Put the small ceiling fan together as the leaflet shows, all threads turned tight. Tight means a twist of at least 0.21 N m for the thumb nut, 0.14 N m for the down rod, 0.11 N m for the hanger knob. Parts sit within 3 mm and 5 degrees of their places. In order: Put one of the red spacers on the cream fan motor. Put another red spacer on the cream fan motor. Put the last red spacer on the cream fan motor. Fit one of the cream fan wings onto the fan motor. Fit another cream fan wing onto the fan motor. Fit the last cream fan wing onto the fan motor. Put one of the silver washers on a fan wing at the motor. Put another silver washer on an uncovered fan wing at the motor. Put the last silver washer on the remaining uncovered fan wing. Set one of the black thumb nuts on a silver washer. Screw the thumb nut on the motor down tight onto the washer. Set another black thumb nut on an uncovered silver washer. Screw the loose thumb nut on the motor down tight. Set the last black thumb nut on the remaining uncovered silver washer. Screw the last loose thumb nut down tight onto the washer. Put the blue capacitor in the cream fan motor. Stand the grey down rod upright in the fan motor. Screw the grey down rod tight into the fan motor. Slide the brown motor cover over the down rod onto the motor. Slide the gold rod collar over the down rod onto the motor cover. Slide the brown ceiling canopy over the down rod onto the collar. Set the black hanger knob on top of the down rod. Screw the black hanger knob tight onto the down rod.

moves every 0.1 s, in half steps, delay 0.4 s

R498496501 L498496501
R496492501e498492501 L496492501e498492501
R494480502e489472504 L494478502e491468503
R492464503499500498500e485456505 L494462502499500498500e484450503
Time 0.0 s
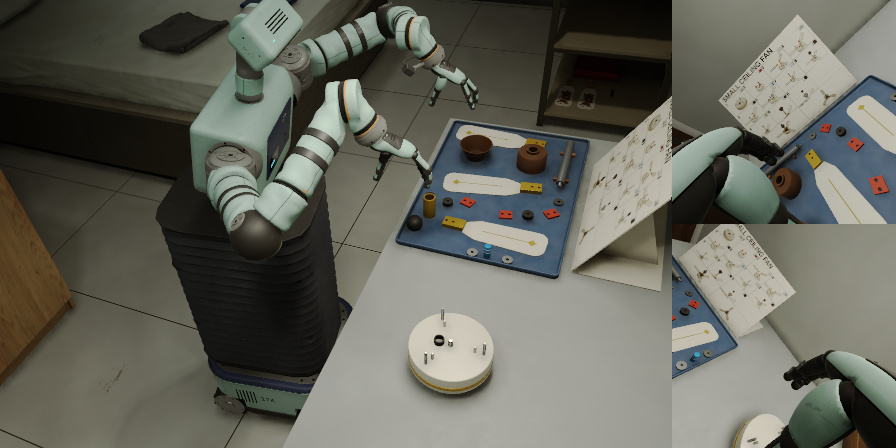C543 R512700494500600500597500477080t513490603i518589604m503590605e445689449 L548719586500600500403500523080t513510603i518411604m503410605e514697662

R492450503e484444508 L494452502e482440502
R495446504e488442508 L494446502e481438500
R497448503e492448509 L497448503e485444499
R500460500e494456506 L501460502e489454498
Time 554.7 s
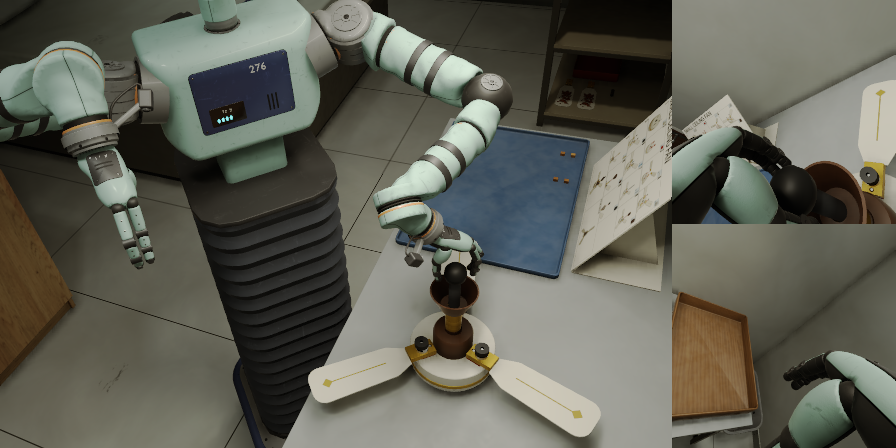C543 R423635394500600500539500408080t513490603i518589604m503590605e346614436 L533719447500600500402500479050t512492604i518430606m503430606e552663501

L498496502500408502500
L500494500502394500500
L498494500502392500500
L498494500500390498500
L500494502500392498500
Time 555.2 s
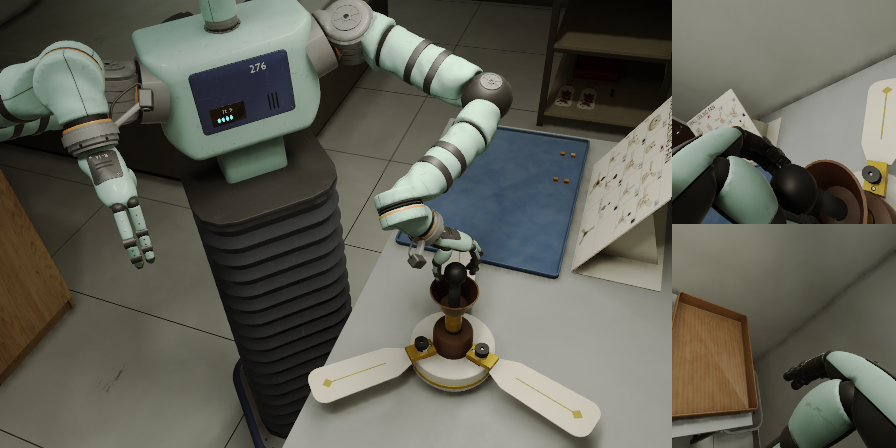C543 R424635395500600500539500408080t513490603i518589604m503590605e346614436 L533720447499600500410499456049t513491604i518430606m503430606e549656495

L501494504500392500500
L501494504498392502500
L501496504498392500500
L499498504500392500500e531512538
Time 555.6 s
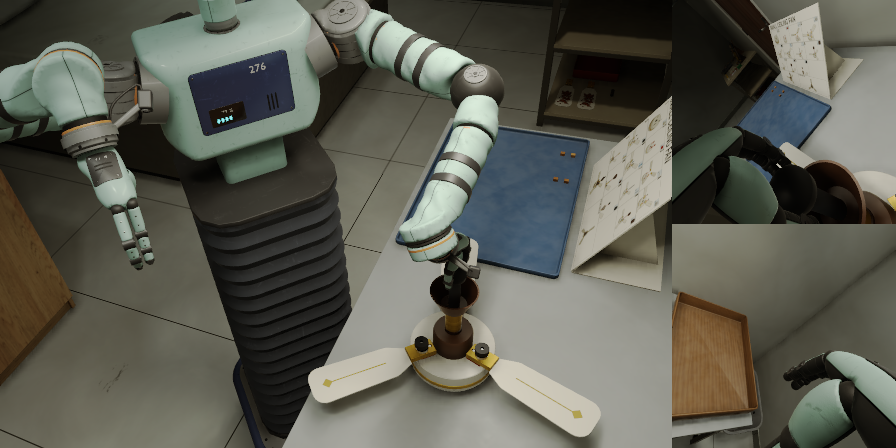C543 R423636394500600500539500408080t513490603i518589604m503590605e346614437 L532719447501600500472500404049t513491604i518430606m503430606e544649489

L501498504500392502500e542530558
L501498504498394502500e548534575
L501500504498394500500
L501498504500392500500
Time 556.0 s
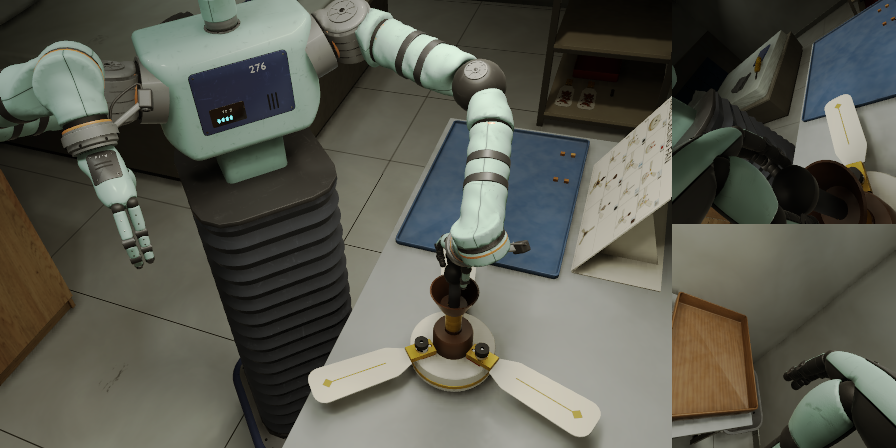C543 R423635394500600500539500408080t513490603i518589604m503590605e346614437 L532719447501600500553500415049t513491604i518430606m503430606e548650494

L499496504498392500500
L499496504498392498500t500497500i500501499m500503499
L499498504498392498500t500491500i500507499m500509499
L497498503498400500500t500495500i500510500m500505500
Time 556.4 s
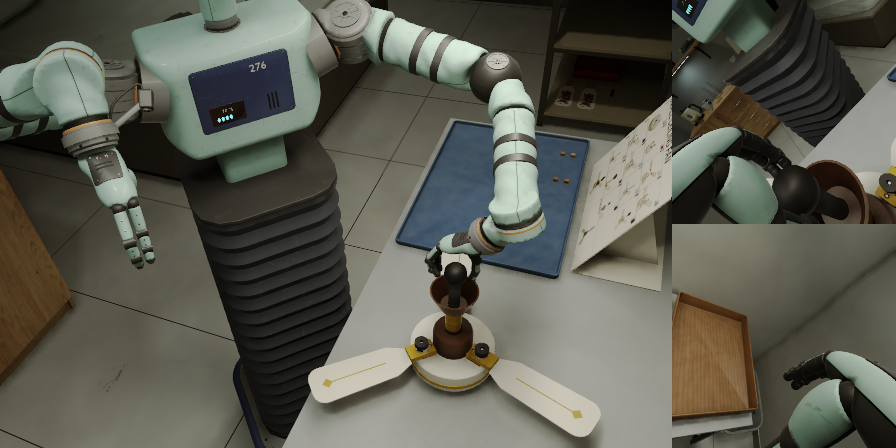C543 R424635394500600500539500408080t513490603i518589604m503590605e346614437 L532719446500600501598500482049t513491604i518430606m503430606e558653510

L495496503496442501500t500496500i500505500m500505500
L497496503498492500500t501500500i499500500m500499500
L498498502500546500500t502490498i500504499m500502499
L498498502500588500500t502481496i500511498m500505499e485536454
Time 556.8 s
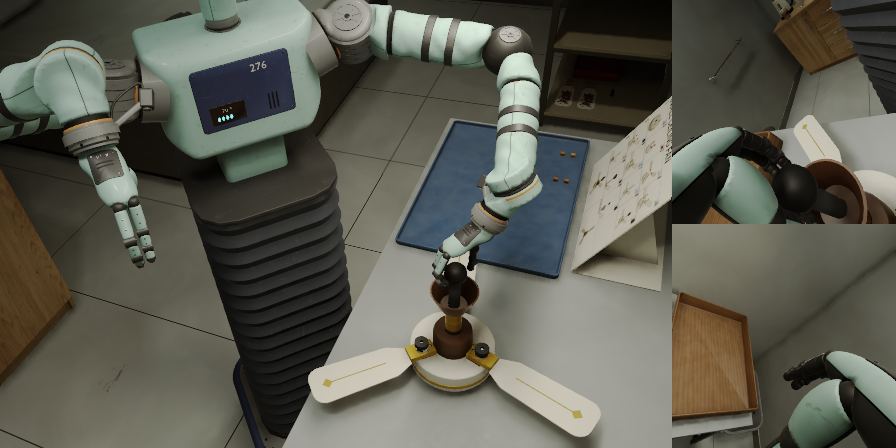C543 R424635395500600500539500408080t513490603i518589604m503590605e346614436 L533719447501600501580499560040t513487604i518433605m503435605e564648526

L497498503498606500500t502476494i500516497m500508498
L496498501498610500500
L497498503500610500500t502477494i499517496m501509498e461514408
L495498503500610498500
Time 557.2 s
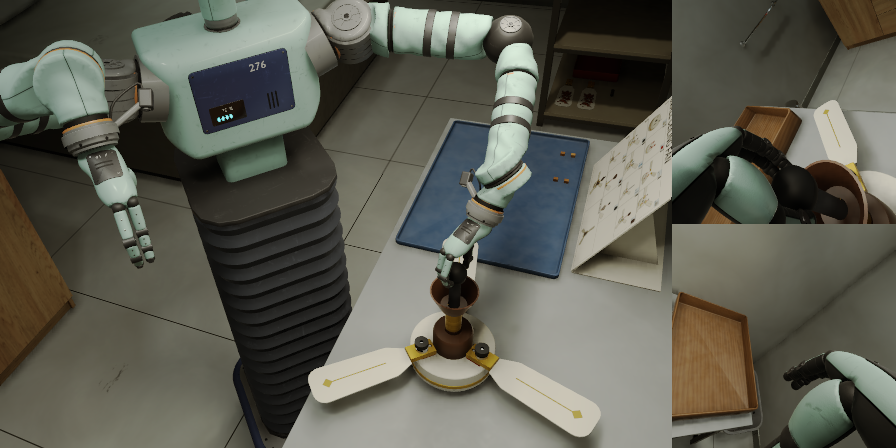C543 R423635394500600500539500408080t513490603i518589604m503590605e346614436 L533719447500600501584499554037t513485604i518435605m503436605e563651523

L497498503500610498500
L497496503502610498500t502476493m500508498
L499498504502610498500
L499498504500610498500
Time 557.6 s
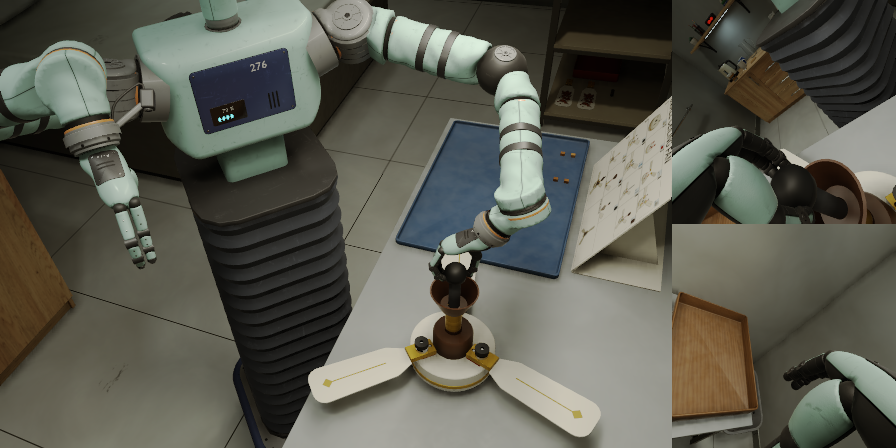C543 R424636394500600500539500408080t513490603i518589604m503590605e346614436 L533719447499600500597501474035t513484604i518436605m503437605e556655505

L499498504500610498500
L499496504499610496500e480488474
L498496502499610496500e488476482
L501496504500608498500e499480494
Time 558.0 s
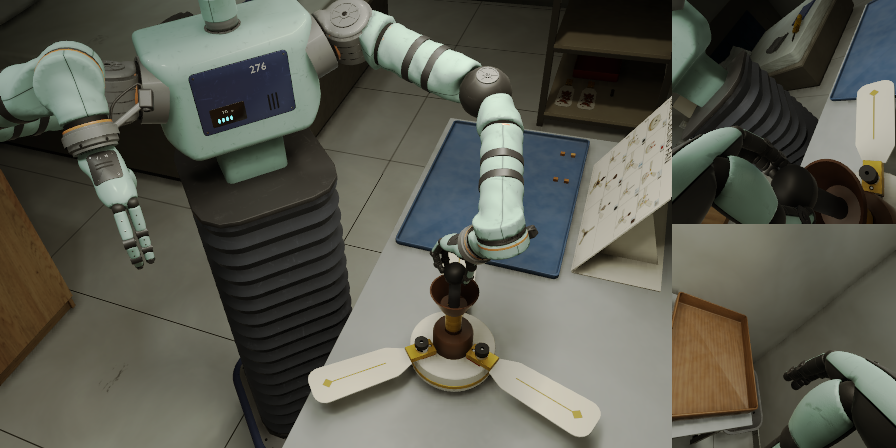C543 R424635394500600500539500408080t513490603i518589604m503590605e346614437 L532719447499600500546500411034t513484604i517436605m503438605e547656493

L501498504502608498500
L500498502500610498500t500482496i500512498m501506499
L500498502500608500500t500494499i500504499m500502499
L500496502500600500500t500501500i500499500m500499500
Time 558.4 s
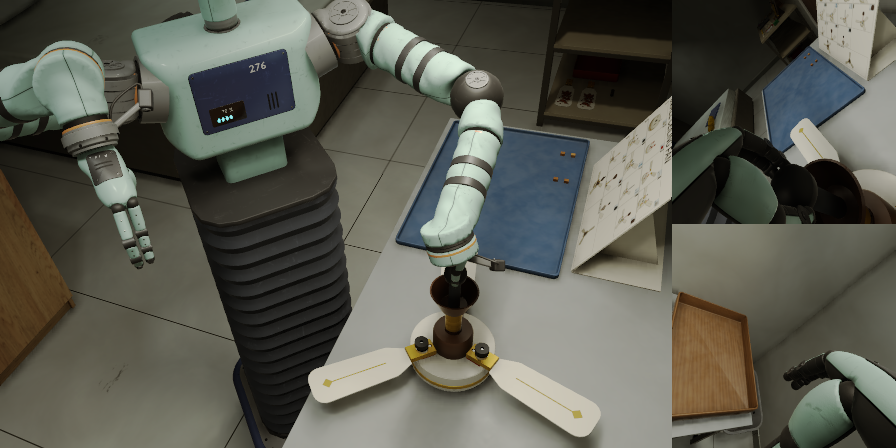C543 R423635394500600500539500408080t513490603i518589604m503590605e346614437 L532719447499600499465499406034t513484604i517436605m503437605e545652491

L500496502500562498500t501501500i500499500
L500498502t501502500i500499500m500499500
Lt500502500i500498500m500498500
Lt500506500i500495500m500494500
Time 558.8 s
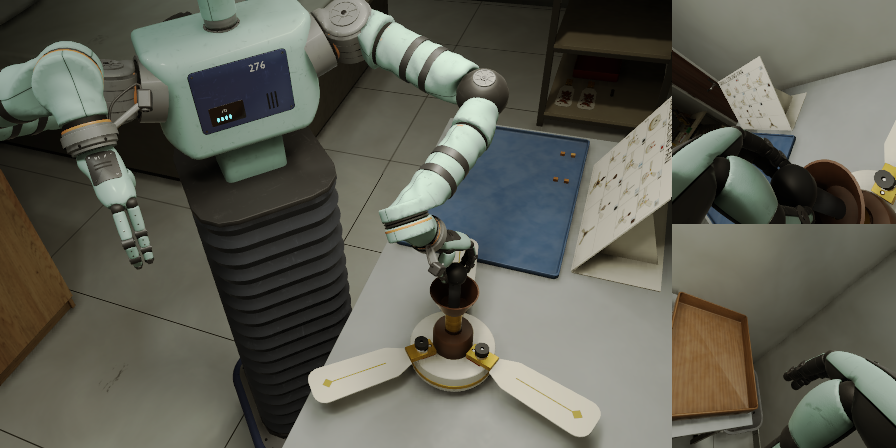C543 R423635394500600500539500408080t513490603i518589604m503590605e346614436 L532719447499600500407500462036t513484604i518435605m503436605e551661500

hold
Lt499504500i500498500
L501496504500486500500m501499500
L501496504500446502500
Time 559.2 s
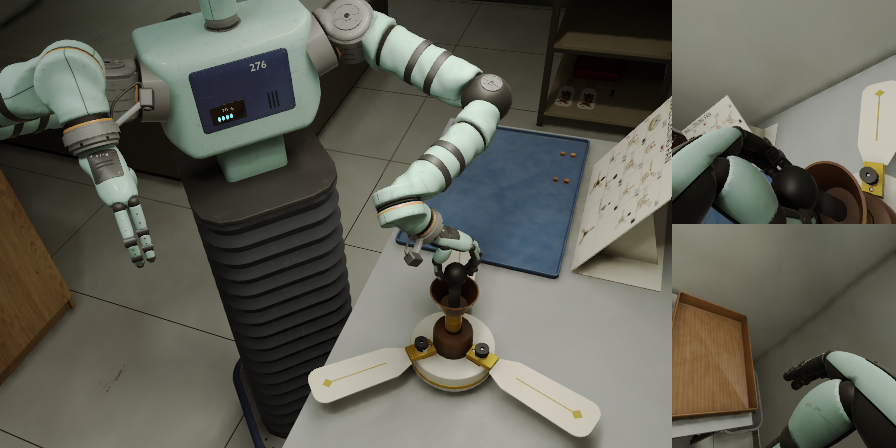C543 R423635394500600500539500408080t513490603i518589604m503590605e346614436 L532719447500600500402500479041t513487604i518433605m503435605e551663501

L498498502500410502500
L498496500500394500500
L498494500500392500500
L500494502500394500500
